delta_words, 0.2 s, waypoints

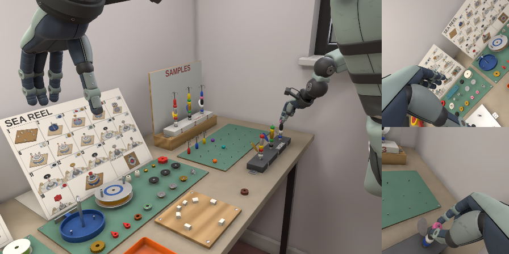R 354 401 1092, -42 91 4, 10 0 100, 5, tips 13 25 105, 13 49 106, 5 37 57, -8 35 50. L -152 95 349, 0 100 -1, 81 -1 -59, 81, tips 13 10 103, 18 -89 104, 3 -89 105, -11 -90 102. Base. Camera 1294, -1 36 93, 100 3 0

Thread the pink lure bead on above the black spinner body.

R down 1 tipaway 0 close 5t500506499i501495499m500500500r500500500 L right 0 B500500500
